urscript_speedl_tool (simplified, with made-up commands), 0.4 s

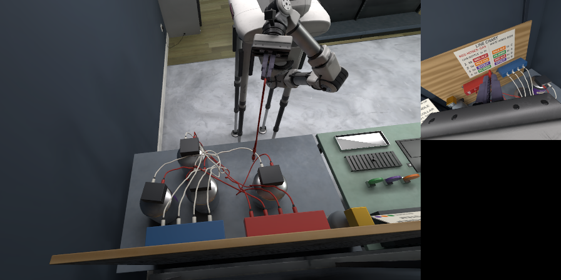R 132 409 483, -24 37 -90, -97 -1 26, 5. Base. Camera 1910, -8 84 54, 100 9 0

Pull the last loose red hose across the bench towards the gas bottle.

speedl(in_tool([0.000, 0.000, 0.000, 0.00, 0.00, 0.00]), a=5)
rq_move(255)
set_base([0.000, 0.000, 0.000])
